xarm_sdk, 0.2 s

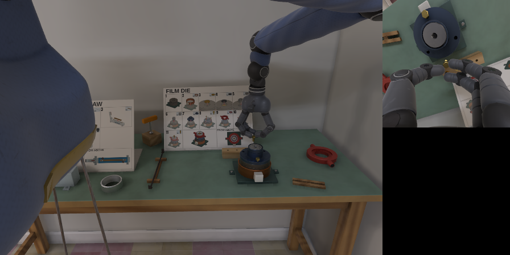R 703 -529 949, 0 0 -100, 37 93 -1, 2, tips 0 -15 158, 15 13 161, -15 6 157. Base. Camera -254 -434 1410, 90 15 -41, 15 -99 -4
arm.set_servo_cartesian([703.2, -529.1, 948.9, -179.7, -0.2, 158.0])
arm.set_gripper_position(9)
arm.move_thumb(0.0, -14.7, 158.4)
arm.move_index(15.2, 13.2, 160.6)
arm.move_middle(-15.2, 5.6, 157.3)
base.move(0.0, 0.0, 0.0)

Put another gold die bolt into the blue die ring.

arm.set_servo_cartesian([688.3, -546.4, 960.1, -179.7, -0.2, 138.4])
arm.set_gripper_position(0)
arm.move_thumb(0.0, -9.3, 155.2)
arm.move_index(15.2, 6.8, 157.6)
arm.move_middle(-15.2, 6.1, 157.4)
